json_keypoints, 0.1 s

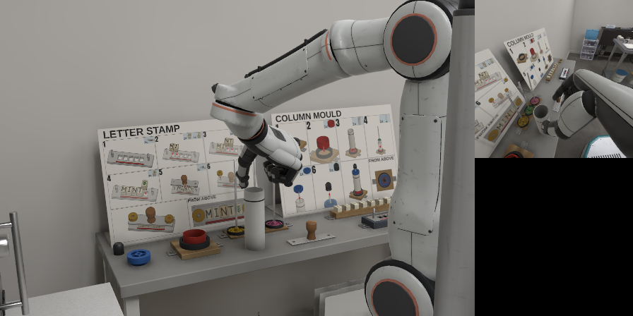R 554 -211 187, 52 -20 -83, -36 -93 0, 41, tips 22 23 177, 21 109 178, 9 62 105, -14 57 94, -30 55 85. Camera -251 672 515, 69 -69 -23, -71 -70 -2
{"arm": {"points": [491.6, -187.3, 286.3, 565.0, -183.1, 186.7, 543.2, -239.8, 186.8], "thumb": [21.5, 23.5, 176.5], "index": [21.5, 109.4, 178.1], "middle": [8.8, 61.5, 105.4], "ring": [-13.9, 57.0, 93.9], "little": [-30.5, 55.1, 84.7]}}

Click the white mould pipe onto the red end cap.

{"arm": {"points": [504.3, -193.5, 268.7, 577.7, -189.5, 169.1, 556.0, -245.9, 169.2], "thumb": [21.4, 22.8, 176.5], "index": [21.5, 110.1, 178.0], "middle": [8.8, 61.5, 104.9], "ring": [-14.0, 57.8, 93.1], "little": [-29.7, 55.4, 84.1]}}
